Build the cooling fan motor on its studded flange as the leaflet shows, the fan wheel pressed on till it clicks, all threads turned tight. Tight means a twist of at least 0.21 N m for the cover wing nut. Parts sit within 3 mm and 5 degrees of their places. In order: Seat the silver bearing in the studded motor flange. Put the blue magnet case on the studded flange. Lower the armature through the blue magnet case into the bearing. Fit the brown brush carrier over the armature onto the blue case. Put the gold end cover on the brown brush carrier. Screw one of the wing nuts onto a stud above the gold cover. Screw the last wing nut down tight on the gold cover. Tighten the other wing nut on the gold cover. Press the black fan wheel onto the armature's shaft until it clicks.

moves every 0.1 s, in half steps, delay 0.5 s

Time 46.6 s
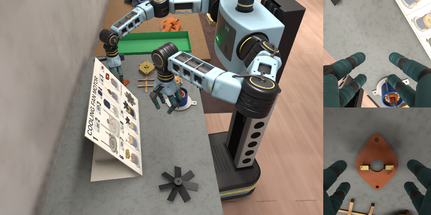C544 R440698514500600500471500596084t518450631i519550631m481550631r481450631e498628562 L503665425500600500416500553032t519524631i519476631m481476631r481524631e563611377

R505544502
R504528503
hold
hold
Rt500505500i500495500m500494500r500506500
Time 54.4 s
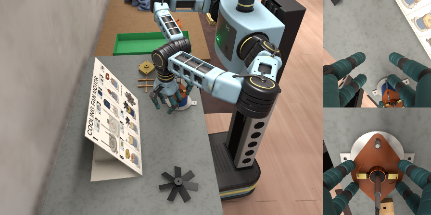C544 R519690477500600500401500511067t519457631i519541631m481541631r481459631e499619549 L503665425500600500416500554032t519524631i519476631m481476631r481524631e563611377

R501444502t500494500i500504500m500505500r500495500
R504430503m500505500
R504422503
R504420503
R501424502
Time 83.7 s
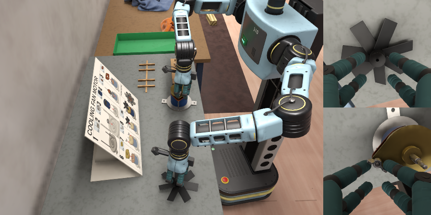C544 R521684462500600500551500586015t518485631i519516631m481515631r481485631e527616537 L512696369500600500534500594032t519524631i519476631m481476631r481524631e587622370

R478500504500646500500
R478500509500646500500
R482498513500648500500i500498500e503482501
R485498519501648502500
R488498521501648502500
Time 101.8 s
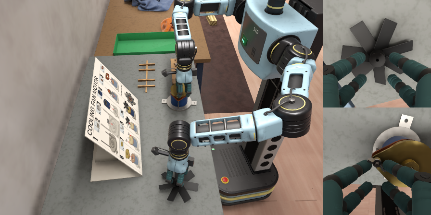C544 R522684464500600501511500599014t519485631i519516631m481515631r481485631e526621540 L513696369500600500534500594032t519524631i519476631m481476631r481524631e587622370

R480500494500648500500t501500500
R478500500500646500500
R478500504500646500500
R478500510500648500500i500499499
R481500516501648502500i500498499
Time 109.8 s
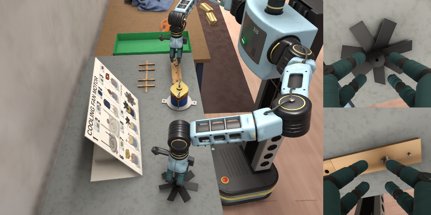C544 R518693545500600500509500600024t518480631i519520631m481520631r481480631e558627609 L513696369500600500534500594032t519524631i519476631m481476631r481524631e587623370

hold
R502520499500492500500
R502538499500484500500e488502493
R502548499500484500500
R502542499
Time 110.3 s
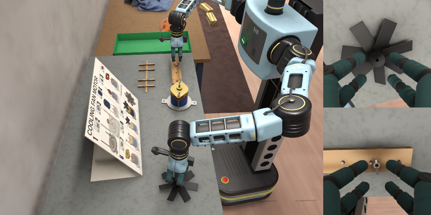C544 R518694548500600500499500600024t518480631i519520631m481520631r481480631e560627610 L512696369500600500534500594032t519524631i519476631m481476631r481524631e587623370

R502528499
hold
hold
Rt500506500i500495500m500494500r500505500
hold
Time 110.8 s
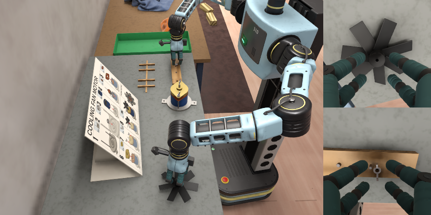C544 R518701547500600500491500600024t518480631i519520631m481520631r481480631e559628609 L512696369500600500534500594032t519524631i519476631m481476631r481524631e587622370

Rt500506500i500495500r500505500
Rt500506500i500495500m500494500r500506500
Rt500506500i500495500m500494500r500505500
Rt500506500i500495500m500494500r500505500
Rt500506500i500495500m500494500r500506500
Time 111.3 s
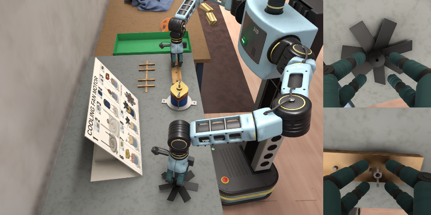C544 R518703547500600500491500600017t518484631i519517631m481516631r481483631e558628609 L512696369500600500534500594032t519524631i519476631m481476631r481524631e587622370

Rt500505500i500495500m500494500r500505500
Ri500495500r500506500
Rt500502499i500498499m500497499r500502499
Rt500505497i500493496m500492496r500508496
Rt500509495i500487493m500486492r500514492
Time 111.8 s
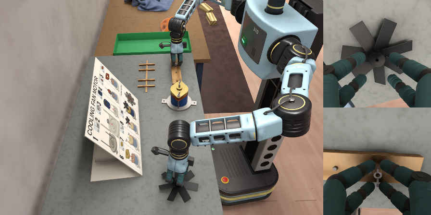C544 R518703547500600500491500600002t518492631i519511631m481509631r481490631e558628609 L512696369500600500534500594032t519524631i519476631m481476631r481524631e587622370

Rt500511495i500484492m500483491r500517491
hold
Rt500509496
Rt500508496
Rt500504498i500490496m500489495r500511495
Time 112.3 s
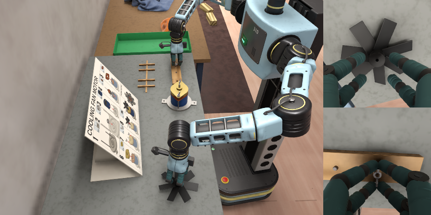C544 R518703547500600500491500600000t518495631i519508631m481506631r481492631e558628609 L512696369500600500534500594032t519524631i519476631m481476631r481524631e587623370

hold
R502498499m500489494
Rr500512494
hold
hold
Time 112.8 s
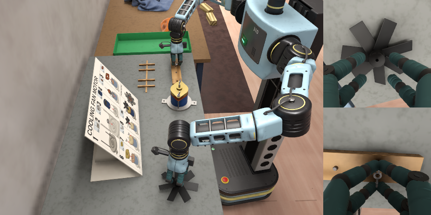C544 R518703547500600500491500600000t519497630i519507630m481506631r481492631e558628609 L512696369500600500534500594032t519524631i519476631m481476631r481524631e587622370

R503496501
R503488501
R503470501
R502450495500496500500
R503436470500476500500
R504432438500452500500
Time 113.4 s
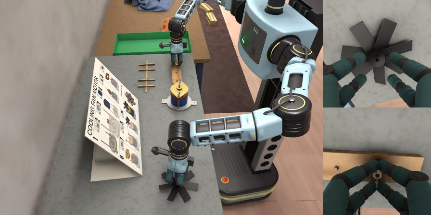C544 R518702547500600500491500600000t519496630i519508631m481506631r481492631e558628609 L512696369500600500534500594032t519524631i519476631m481476631r481524631e587622370

R505440404502426499500t500506497i500489494m500487493r500514493
R504448380502408499500t500507497i500487494m500485493r500516493
R507456368499400498500t499508496i500485492m500484491r500517491e404476407
R508458365499396498500i500486493
R508458365499396498500
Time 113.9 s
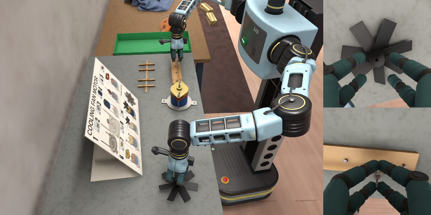C544 R518693543500600500480500598000t519496630i519508631m481506631r481492631e557626608 L513696369500600499534500594032t519524631i519476631m481476631r481524631e587622370

R508460365499394498500m501484492r501516492
R509464367497396499500
R509470371497400499500
R507482390498416501500
R506492415498436501500
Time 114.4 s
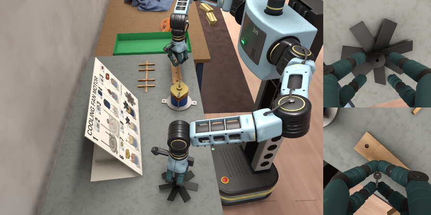C544 R519683516501600502421499561000t518497630i519507630m481506631r481492631e538621590 L512696369500600499534500594032t519524631i519476631m481476631r481524631e587623370

R504500449498462501500
hold
R501500497498494501500t500504498i501492496m501488494r501512494
R501500502
hold
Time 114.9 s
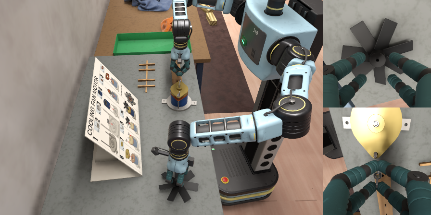C544 R520677491500600502400500499000t518497630i519507630m481506631r481492631e527619566 L512696369500600500534500594032t519524631i519476631m481476631r481524631e587623370

Rm501488494r501513493
R502504504
R503510505499500498500
R503518507
R503522505
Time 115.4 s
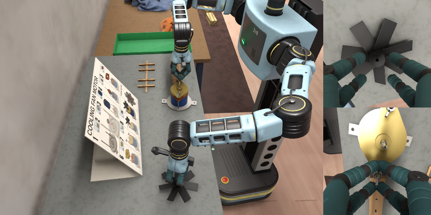C544 R520678488500600502400500491000t519497630i519507630m481506631r481492631e527620563 L512696369500600500534500594032t519524631i519476631m481476631r481524631e587623370

R503520505
hold
hold
hold
hold
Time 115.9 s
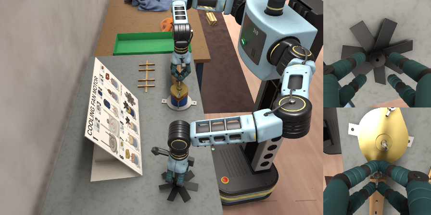C544 R520680488501600501400501491000t519497630i519507630m481506631r481492630e527621564 L512696369500600500534500594032t519524631i519476631m481476631r481524631e587623370

hold
R501508502
R501516502500504500500
R501514502500524500500
R501508502500550500500
R501502502500584500500
R501500502500610500500t499504499i501493498m501488494r501514494
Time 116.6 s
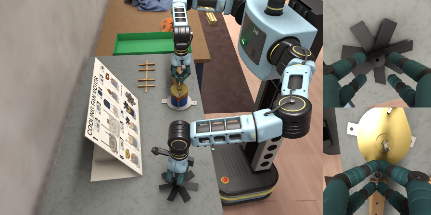C544 R520682489501600501400501491000t519497630i519507630m481506631r481492630e527622564 L512696369500600500534500594032t519524631i519476631m481476631r481524631e587623370

R501500502500628500500t499504498i501492497m501487493r501515493
R501500502500634500500t499505498i501490496m501485493r501516493
R501500502500636500500t500506497i501489495m501483491r501517491e501492502
R502500504500636500500t500507497i501488494m501482491r501518491
R502500504500638500500i501488495m501483491r501517491
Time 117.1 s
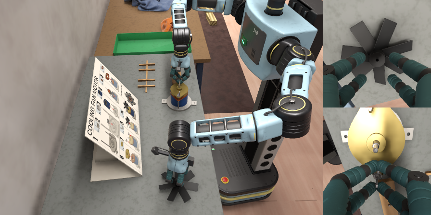C544 R520684489501600501405501531000t519496630i519506630m481506631r481492630e527623564 L512696369500600500534500594032t519524631i519476631m481476631r481524631e587623370

R502500504500638500500t500509495i501488494m501483491r501517491
R502500504500638500500i501488495m501483491r501517492
R502500504500638500500i501488495m501483491r501517492
R504500503499638498500i501488494m501483491r501517491
R504500503499638498500i501488494m501483491r501517491
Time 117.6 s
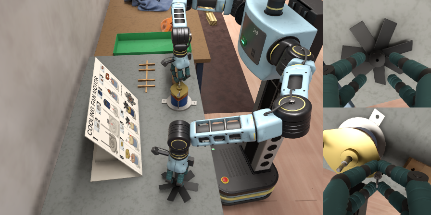C544 R520684489501600499473501596000t519497630i519506630m481506631r481493631e527622565 L512696369500600500534500594032t519524631i519476631m481476631r481524631e587623370

R504500503499636498500i501488494m501483491r501517491e501492502
R505500502500636500500i501488494m501483491r501517491
R505500502500636500500i501488494m501483491r501517491
R505500502500638500500i501488494m501483490r501517491
R504500500499638498500i500486493m500484491r500516492
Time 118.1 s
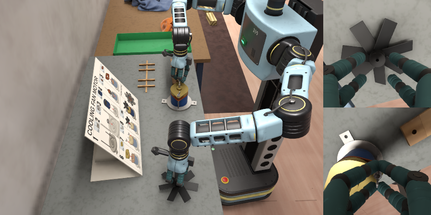C544 R519684489500600498566501575000t519498629i519507630m481506631r481493631e527622566 L512696369500600500534500594032t519524631i519476631m481476631r481524631e587623370

R504500500499638498500m500484492
R504500500499638498500
R504500498500630500500
R504500498500594500500e499492494
hold
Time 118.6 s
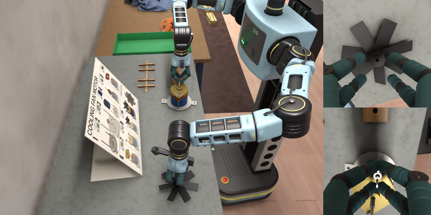C544 R520684490499600499599501485000t519498629i519506630m481506631r481493631e527620566 L512696369500600500534500594032t519524631i519476631m481476631r481524631e587623370

hold
hold
Rt499508496i500488494
hold
Rt499507497i500490495m500486493r500514493
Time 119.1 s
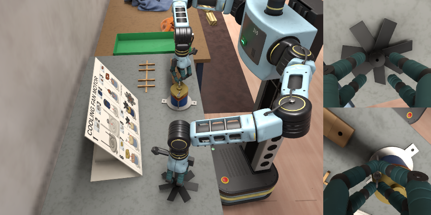C544 R520684489498600499559501419000t519497630i519506629m481506631r481493631e527619565 L512696369500600500534500594032t519524631i519476631m481476631r481524631e587623370

Rt499499499i500497498m500495496r500505496
Rt499491501i500506501m500505500r500496500
Rt500489501i500510502m500509500r500493500
Rt500489502i500511502m500510501r500493501
Rt500494501m500507501
Rt500498500i500503500m500502500r500498500
hold
R502492504i500499500
R502478504
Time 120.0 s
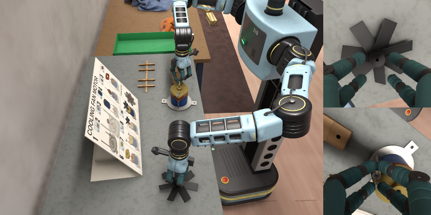C544 R520684489499600499557500418006t519488630i519511630m481511631r481488631e527619565 L513696369500600500534500594032t519524631i519476631m481476631r481524631e587623370

R501472502500476500500
R499476498501432497500
R499486498501392497500
R499494498502370499500
R503498501500362500500
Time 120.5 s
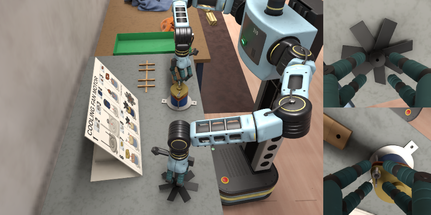C544 R520683489499600499558500418014t519485631i519515631m481515631r481485631e527619565 L512696369500600500534500594032t519524631i519476631m481476631r481524631e587623370

R504498503500360500500
R504498503500358500500
R504498503500358500500
R503500501499358503500e500500500
R505500502499360503500
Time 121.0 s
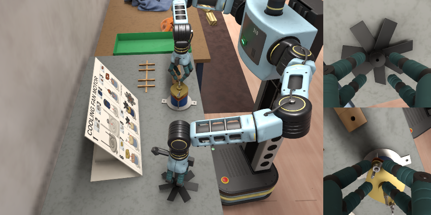C544 R520680488500600500597500474014t519485631i519515631m481515631r481485631e527619565 L512696369500600500534500594032t519524631i519476631m481476631r481524631e587623370

R507500501498360501500
R509498505500360500500
R507498505500358500500
R506498508500358500500
R505500511500358500500
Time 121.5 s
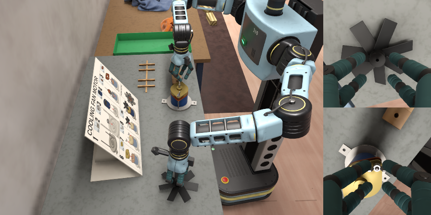C544 R520680488500600500572500569014t519485631i519515631m481515631r481485631e527620565 L512696369500600500534500594032t519524631i519476631m481476631r481524631e587623370

R504500513498358501500
R502500514498360501500e503502510
R500498513498360501500e503500510
R495498513500360500500e502502508
R493500512500358500500e502504508
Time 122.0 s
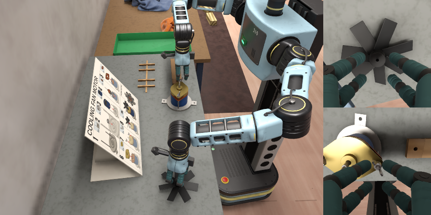C544 R522680489500600500478500598014t519485631i519515631m481515631r481485631e527621566 L512696369500600500534500594032t519524631i519476631m481476631r481524631e587623370

R487500511500358500500e501504502
R486500507500358500500e500502500
R484498503498358501500
R482498500498358501500
R483500497498360501500
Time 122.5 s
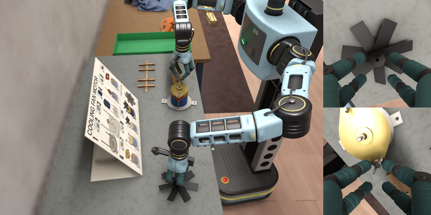C544 R521680492500600500405500532014t519485631i519515631m481515631r481485631e528622568 L513696369500600500534500594032t519524631i519476631m481476631r481524631e587623370

R485500492501360502500
R489508490501384502500
R493520495501426502500
R499526503500492500500
R508524512500560500500
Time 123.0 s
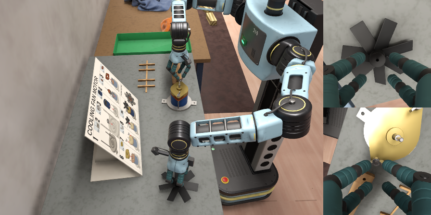C544 R517680492500600499423500436014t519485631i519515631m481515631r481485631e527623568 L512696369500600500534500594032t519524631i519476631m481476631r481524631e587623370

R513516518500612500500
R518508518500638500500t500501500e505496520
R523502516500646500500e504496518
R525500510500648500500e503494512
R525500506500648500500
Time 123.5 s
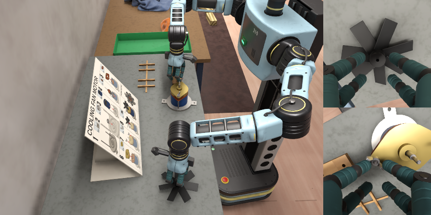C544 R516683491500600500453500412015t519484631i519515631m481515631r481485631e527625567 L512696369500600500534500594032t519524631i519476631m481476631r481524631e587623370

R525500501500648500500
R524498495500648500500
R524500491500650500500
R520500486500650500500
R516500483500650500500t501501501
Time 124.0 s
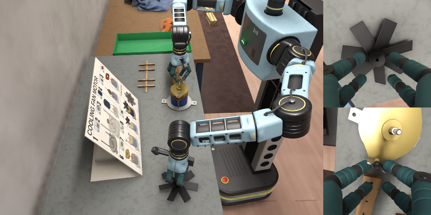C544 R520684494500600500400500494014t518485631i519515631m481515631r481485631e528625570 L513696369500600500534500594032t519524631i519476631m481476631r481524631e587624370

R513500481500648500500
R509500478500648500500
R503500479500648500500i500498500
R499500479500648500500e495494476
R497500484500624500500t500500499
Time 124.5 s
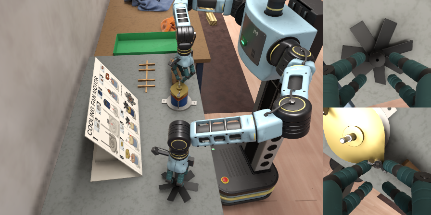C544 R524684491500600500448500585015t518485631i519516631m481515631r481485631e527625568 L512696369500600500534500594032t519524631i519476631m481476631r481524631e588624370

R499498489498578501500i500497499
hold
hold
R501500502500502500500
hold
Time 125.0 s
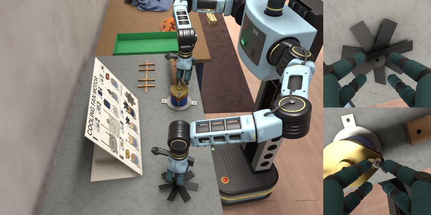C544 R524684487500600500547500588014t519485632i519516632m481515631r481485631e526625563 L512696369500600500534500594032t519524631i519476631m481476631r481524631e588624370

hold
R505490511500452500500
R507480519500406500500
R508474525500372500500
R504474527500362500500i500501500
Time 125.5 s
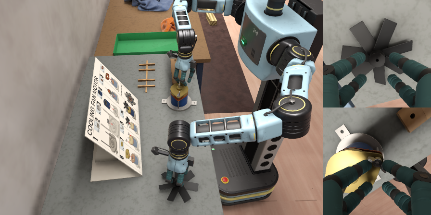C544 R524684486500600500561500579013t519485631i519515631m481515631r481485631e526624562 L512696369500600500534500594032t519524631i519476631m481476631r481524631e588624370

R500482527500358500500
R494490525500358500500
R491498522500356500500
R487498519500358500500e504502518
R484500517500356500500e503498512
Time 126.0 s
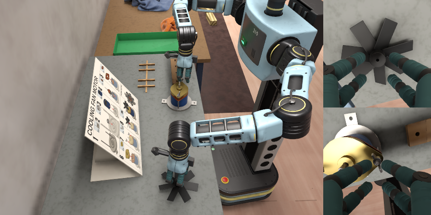C544 R525681489500600500504500600012t519485631i519514631m481515631r481485631e527623566 L513696369500600500534500594032t519524631i519476631m481476631r481524631e588624370

R482498513500358500500
R479500508500356500500
R479500503498356501500
R479500497498356501500
R480498494500358500500
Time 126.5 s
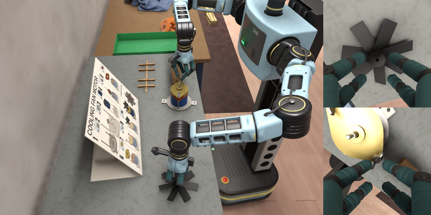C544 R522680493500600500416500554013t519485631i519515631m481515631r481485631e528624570 L512696369500600500534500594032t519524631i519476631m481476631r481524631e587623370

R481498489500358500500
R485502487500364500500
R491514491500402500500
R498524496499454503500
R505526506499526503500e500508504
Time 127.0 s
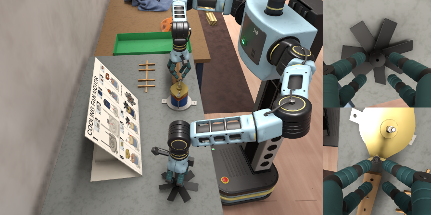C544 R518680493500600500411500455013t519485631i519515631m481515631r481485631e528625569 L512696369500600500534500594032t519524631i519476631m481476631r481524631e587623370

R511520514500586500500e503504510
R517510516500624500500e502500514
R521504516500638500500e504500513
R523502511500642500500t499500500e503500510
R526500508500642500500
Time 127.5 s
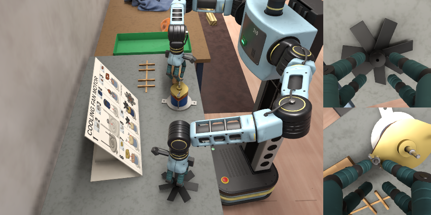C544 R516683491500600500449500414013t519485631i519515631m481515631r481485631e527626567 L512696369500600500534500594032t519524631i519476631m481476631r481524631e587623370

R525500501500644500500
R525500497500644500500i500499500
R523500493500644500500
R522500490500642500500
R517500485499642498500t501500500
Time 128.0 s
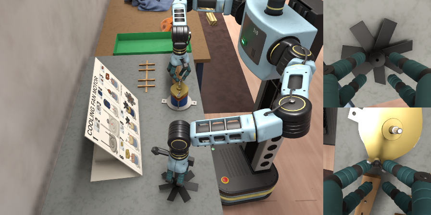C544 R519684494500600500400500492014t518485631i519516631m481515631r481485631e528626570 L513696369500600500534500594032t519524631i519476631m481476631r481524631e587623370

R514500482499644498500i500498500
R508500480500644500500e494498478
R505500478500644500500e494498474
R499500479500644500500e494494474
R496498482500628500500e496498478
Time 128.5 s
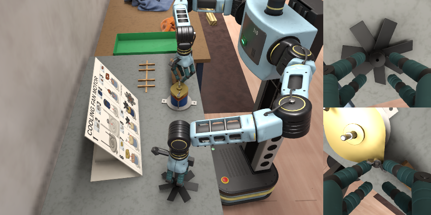C544 R524684492500600500442500581015t518485631i519516631m481515631r481485631e527627568 L512696369500600500534500594032t519524631i519476631m481476631r481524631e587623370

R500490496500550500500i500498499
R504480509498460501500
R505474520498390501500i500497499
R505474524498362501500i500498499
R500484527500354500500i500501500
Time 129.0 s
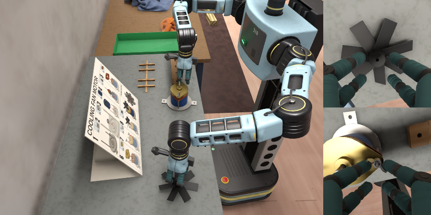C544 R524684487500600500540500592015t519485631i519516632m481515631r481485631e526627564 L512696369500600500534500594032t519524631i519476631m481476631r481524631e587623370

R495492527501352502500i500501500
R489498523501352502500
R485498520500352500500
R481498516500352500500
R479498512500350500500
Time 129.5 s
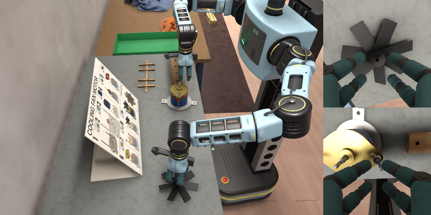C544 R525680490500600499481501598013t519485631i519514631m481515631r481485631e527625567 L513696369500600500534500594032t519524631i519476631m481476631r481524631e587623370

R478500506500350500500e501496502
R479500501500352500500
R478500495500352500500
R480500492498352501500
R482500486498352501500
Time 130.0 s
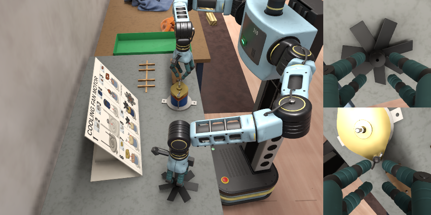C544 R521680494500600500404500530014t519485631i519515631m481515631r481485631e528626570 L512696369500600500534500594032t519524631i519476631m481476631r481524631e587623370

R489502486498358501500
R492512488500398500500
R498524496501452502500
R503526507500528500500
R510520515500588500500
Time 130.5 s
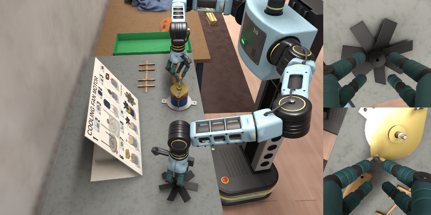C544 R516680492500600500429500430014t519485631i519515631m481515631r481485631e527626568 L512696369500600500534500594032t519524631i519476631m481476631r481524631e587623370

R516510519500628500500
R520504519500644500500e504498518
R525502515500648500500
R525500510500648500500
R526500503500648500500i500499500
